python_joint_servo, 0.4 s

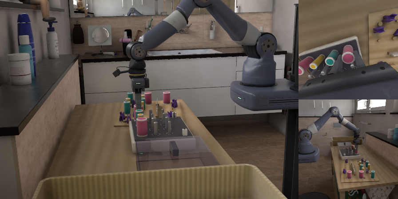R joints -13 59 63 0 58 14, 612 131 896, 0 -1 -100, 0 -100 1, 37. Torso joints 555. Base. Camera 703 1532 1256, -9 -97 -23, -99 10 -3
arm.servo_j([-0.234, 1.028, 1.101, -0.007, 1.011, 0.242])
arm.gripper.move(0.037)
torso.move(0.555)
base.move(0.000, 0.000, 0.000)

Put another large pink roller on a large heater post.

arm.servo_j([-0.233, 1.038, 1.099, -0.003, 1.003, 0.239])
arm.gripper.move(0.031)
